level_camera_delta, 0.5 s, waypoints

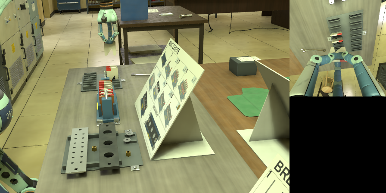R -177 332 1542, 1 100 0, -84 1 55, 1, tips 0 -8 145, 6 1 145, -9 5 146. Base. Camera 530, -1 37 93, 100 3 0

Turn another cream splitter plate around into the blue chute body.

R502493406500600501510t500515491i479492486m524486483 B500500500
